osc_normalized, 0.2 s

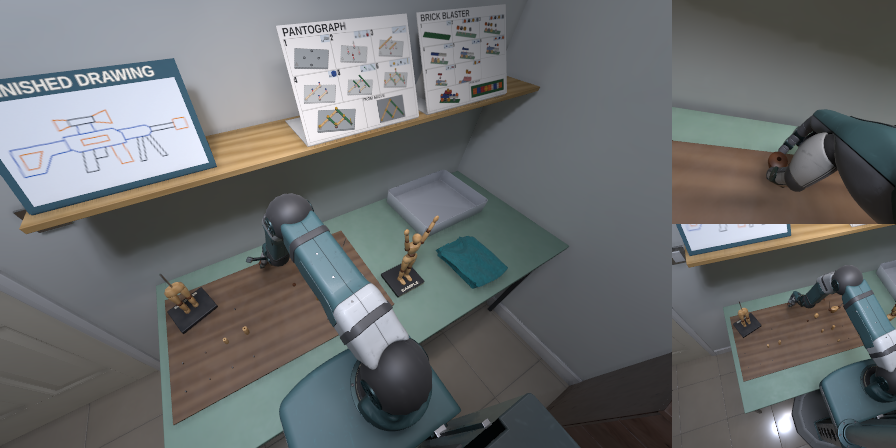R 685 130 73, 14 40 -91, 93 -36 -2, 12, tips 15 29 125, 15 69 126, 6 44 67. Base. Head -28 47. Camera 11 136 947, 61 -32 -73, -46 -89 0

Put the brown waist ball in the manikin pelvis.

[-0.040, 0.227, 0.189, -0.001, -0.003, 0.095, 1.00, 0.000, 0.000, 0.000, 0.000, 0.000, 0.000, 0.000, 0.000, 0.000, 0.000, 0.000, 0.000, 0.000, 0.000]
